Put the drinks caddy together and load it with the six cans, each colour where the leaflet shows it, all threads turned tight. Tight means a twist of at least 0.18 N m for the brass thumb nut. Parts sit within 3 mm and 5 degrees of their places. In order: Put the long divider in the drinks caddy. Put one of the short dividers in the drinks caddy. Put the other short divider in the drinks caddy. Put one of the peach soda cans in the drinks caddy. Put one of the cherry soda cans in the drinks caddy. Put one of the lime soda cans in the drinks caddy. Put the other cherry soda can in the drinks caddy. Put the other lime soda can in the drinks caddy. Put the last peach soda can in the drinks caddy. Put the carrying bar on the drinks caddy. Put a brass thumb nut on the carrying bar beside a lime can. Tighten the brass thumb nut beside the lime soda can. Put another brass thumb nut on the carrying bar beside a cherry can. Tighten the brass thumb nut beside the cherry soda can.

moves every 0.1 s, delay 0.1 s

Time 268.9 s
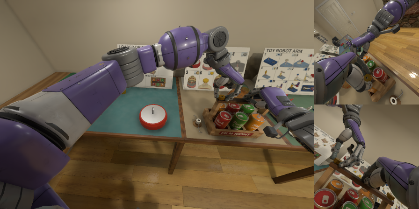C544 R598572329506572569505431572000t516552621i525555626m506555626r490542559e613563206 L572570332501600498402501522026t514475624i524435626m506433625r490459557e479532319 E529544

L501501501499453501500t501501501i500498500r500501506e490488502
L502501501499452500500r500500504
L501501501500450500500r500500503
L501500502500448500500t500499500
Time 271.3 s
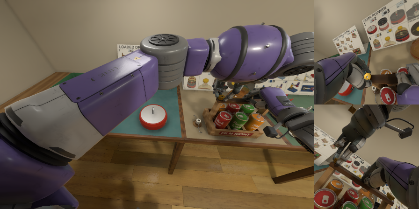C544 R599572329506572569505431572000t516552621i525555626m506555626r490542559e613564206 L572570332501600499534499406017t515469625i524437626m506437625r490460562e505523307 E529544

L502501501500552499500t501485495i498509497m500507498r500499497
L501501501499552499500e455504520
L502501501499552499500r500499498
L501502500500553499500r500499498e467507511
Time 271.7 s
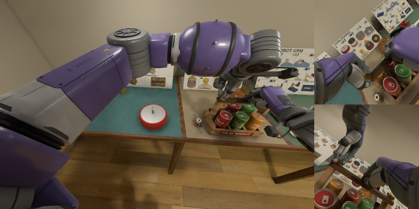C544 R599571328506572569505431572000t516552621i525555626m506555626r490542559e613563206 L572569332500600499459499409017t515469624i524438626m506437625r490459558e486523317 E529544

L501501500500551499500
L502501500499550499500
L502501500499548499500
L502501500500548499500
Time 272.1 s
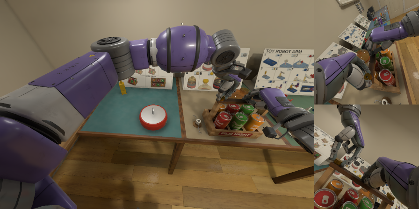C544 R599573329506572569505431572000t516552621i525555626m506555626r490542559e613564206 L572570332500600498408499462017t514469624i523438625m506437625r490458556e475528321 E529544

L501501500500546499500t502490498i500505499m500504499r500499500
L501501500500540499500t500497500i500501500m500501500r500499500
L502501499500531499500t499500500i500499500m500499500r500501500
L502501499500517500500t499501500i499498500m500498500r500501500
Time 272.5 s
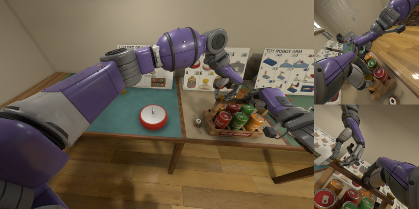C544 R599573329506572569505431572000t516552621i525555626m506555626r490542559e613564206 L572570332501600498403502525018t515471625i524438626m506438626r490457556e480534319 E529544

L501502500500501501500t499500499i500497500m500497500
L500503502500485502500t499500499i500497500m500496500
L500502502500473502500t499504499i500493500m500493500r500501502e480493507
L501501502500462501500r500501505
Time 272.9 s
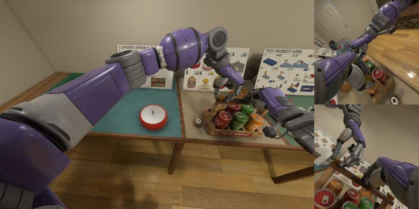C544 R599573329506572569505431572000t516552621i525555626m506555626r490542559e613564206 L572570332501600498405502530024t514474625i523435626m506435626r490458556e481534319 E529544

L501501501500456501500t501503500r500501505
L501501501499452500500r500501506e492490502
L501501501499452500500r500500505
L501501502499450501500r500500504
